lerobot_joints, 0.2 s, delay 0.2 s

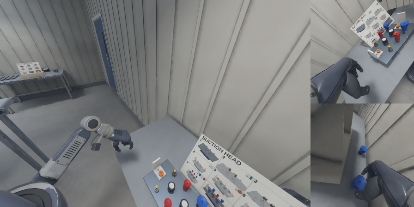R joints 81 48 -61 50 78 -70 -77, 432 -532 59, 0 0 -100, 87 50 0, 32, tips 15 14 124, 15 80 125, 6 44 74, -10 41 66, -21 39 59. L joints 79 54 -70 103 83 -87 -44, 418 274 242, 0 0 -100, -50 86 0, 29, tips 15 -16 124, 15 -77 125, 6 -44 74, -10 -40 66, -21 -39 60. Torso joints 733. Base. Camera 119 22 765, 82 21 -54, 25 -97 0
{"right_j1.pos": 81.1, "right_j2.pos": 48.2, "right_j3.pos": -61.2, "right_j4.pos": 50.4, "right_j5.pos": 77.8, "right_j6.pos": -70.1, "right_j7.pos": -76.9, "right_grip.pos": 34, "right_thumb_x.pos": 15.0, "right_thumb_y.pos": 14.4, "right_thumb_z.pos": 124.3, "right_index_x.pos": 15.2, "right_index_y.pos": 79.5, "right_index_z.pos": 125.5, "right_middle_x.pos": 6.2, "right_middle_y.pos": 43.8, "right_middle_z.pos": 74.1, "right_ring_x.pos": -9.7, "right_ring_y.pos": 40.5, "right_ring_z.pos": 65.6, "right_little_x.pos": -20.9, "right_little_y.pos": 39.3, "right_little_z.pos": 59.2, "left_j1.pos": 78.6, "left_j2.pos": 53.7, "left_j3.pos": -70.4, "left_j4.pos": 102.9, "left_j5.pos": 83.1, "left_j6.pos": -87.3, "left_j7.pos": -44.1, "left_grip.pos": 30, "left_thumb_x.pos": 15.2, "left_thumb_y.pos": -16.1, "left_thumb_z.pos": 124.0, "left_index_x.pos": 15.2, "left_index_y.pos": -76.9, "left_index_z.pos": 125.3, "left_middle_x.pos": 6.4, "left_middle_y.pos": -43.8, "left_middle_z.pos": 74.1, "left_ring_x.pos": -9.6, "left_ring_y.pos": -40.2, "left_ring_z.pos": 66.2, "left_little_x.pos": -20.8, "left_little_y.pos": -38.8, "left_little_z.pos": 59.8, "t1.pos": 732.7, "forward.pos": 0.0, "left.pos": 0.0, "turn_left.pos": 0.0}

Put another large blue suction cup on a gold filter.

{"right_j1.pos": 80.2, "right_j2.pos": 47.8, "right_j3.pos": -60.8, "right_j4.pos": 48.4, "right_j5.pos": 77.9, "right_j6.pos": -69.1, "right_j7.pos": -78.5, "right_grip.pos": 24, "right_thumb_x.pos": 15.0, "right_thumb_y.pos": 19.7, "right_thumb_z.pos": 124.3, "right_index_x.pos": 15.2, "right_index_y.pos": 71.6, "right_index_z.pos": 125.5, "right_middle_x.pos": 6.2, "right_middle_y.pos": 43.8, "right_middle_z.pos": 73.7, "right_ring_x.pos": -9.7, "right_ring_y.pos": 40.5, "right_ring_z.pos": 65.6, "right_little_x.pos": -21.4, "right_little_y.pos": 39.2, "right_little_z.pos": 58.6, "left_j1.pos": 78.6, "left_j2.pos": 53.7, "left_j3.pos": -70.4, "left_j4.pos": 103.0, "left_j5.pos": 83.1, "left_j6.pos": -87.3, "left_j7.pos": -44.1, "left_grip.pos": 31, "left_thumb_x.pos": 15.3, "left_thumb_y.pos": -16.1, "left_thumb_z.pos": 124.0, "left_index_x.pos": 15.4, "left_index_y.pos": -77.7, "left_index_z.pos": 125.1, "left_middle_x.pos": 6.4, "left_middle_y.pos": -43.0, "left_middle_z.pos": 73.7, "left_ring_x.pos": -9.7, "left_ring_y.pos": -40.2, "left_ring_z.pos": 66.3, "left_little_x.pos": -20.6, "left_little_y.pos": -38.8, "left_little_z.pos": 59.9, "t1.pos": 732.7, "forward.pos": -0.1, "left.pos": 0.1, "turn_left.pos": 0.0}
